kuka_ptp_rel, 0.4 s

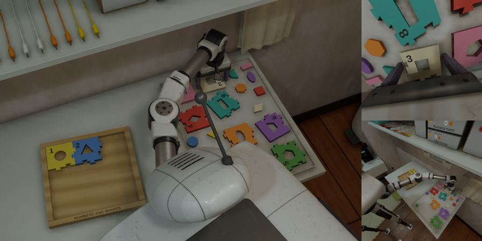R joints 25 91 94 45 87 87 128, 706 -517 24, 1 -1 -100, 31 95 -1, 100. Torso joints 536. Base. Camera -118 264 1426, 45 -34 -83, -60 -80 1

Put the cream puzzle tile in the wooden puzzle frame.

PTP_REL {A1 0.03, A2 -0.09, A3 0.04, A4 -0.03, A5 0.03, A6 -0.08, A7 0.00}
GRIP(95.8)
